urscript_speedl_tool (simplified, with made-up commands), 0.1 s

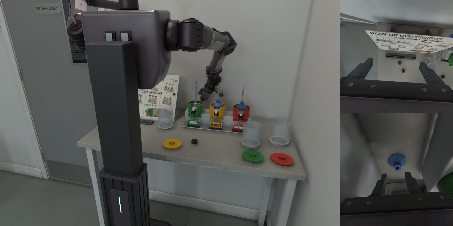R 179 563 1416, -42 90 12, -28 0 -96, 42. L -248 231 1489, 0 100 0, 96 0 -28, 110. Base. Camera 1491, -1 39 92, 100 2 0

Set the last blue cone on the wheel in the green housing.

right: speedl(in_tool([0.034, 0.015, 0.073, -0.02, 0.00, -0.04]), a=5)
right: rq_move(157)
left: speedl(in_tool([0.000, 0.000, 0.000, 0.00, 0.00, 0.00]), a=5)
left: rq_move(0)
set_base([0.000, 0.000, 0.00])
